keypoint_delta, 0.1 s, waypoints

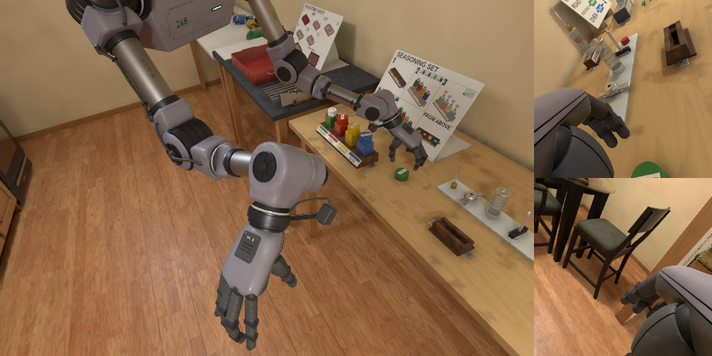R -57 485 256, 8 99 -11, -63 -4 -78, 96, tips 15 -12 123, 26 105 124, 5 106 125, -16 106 122, -40 102 103. L 381 737 882, 3 100 -2, -77 4 63, 66, tips 15 -6 125, 24 -87 126, 5 -87 126, -11 -40 66, -27 -38 59. Base. Camera 809, -8 64 76, 99 13 0

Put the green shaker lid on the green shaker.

R501500500499499500499500500 L503512498495498500491503510t501500500i500500500m500500500r500501500l500500500 B500500500
